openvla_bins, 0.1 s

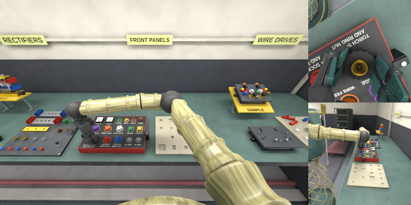R -391 215 739, 0 79 62, -70 -44 56, 53. Base. Head -12 38. Camera 1499, 0 -79 -61

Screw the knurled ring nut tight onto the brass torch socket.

128 128 128 128 159 152 100 128 128 128 128 128
